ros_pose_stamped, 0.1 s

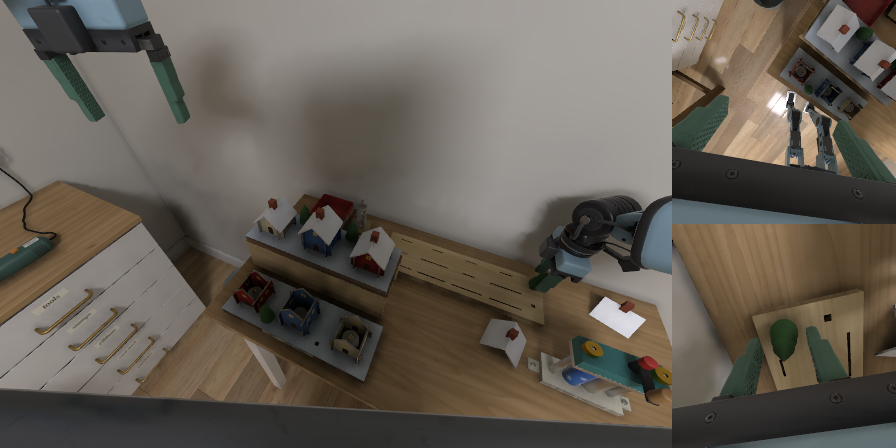R 501 -471 864, 0 -1 -100, -92 38 0, 46. L 471 287 1261, 0 0 -100, 0 -100 0, 110. Base. Camera 130 4 1414, 69 3 -72, 5 -100 0
right_pose: {position: {x: 0.5011, y: -0.4711, z: 0.8638}, orientation: {x: 0.555, y: -0.832, z: 0.002, w: 0.002}}
right_gripper: {position: 0.0459}
left_pose: {position: {x: 0.4711, y: 0.2866, z: 1.2609}, orientation: {x: 1.000, y: 0.000, z: 0.002, w: 0.001}}
left_gripper: {position: 0.1100}
base: {forward: 0.0000, left: 0.0000, turn_left: 0.000}

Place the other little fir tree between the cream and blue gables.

right_pose: {position: {x: 0.5001, y: -0.4712, z: 0.8438}, orientation: {x: 0.555, y: -0.832, z: 0.002, w: 0.000}}
left_pose: {position: {x: 0.4710, y: 0.2866, z: 1.2610}, orientation: {x: 1.000, y: 0.000, z: 0.002, w: 0.001}}
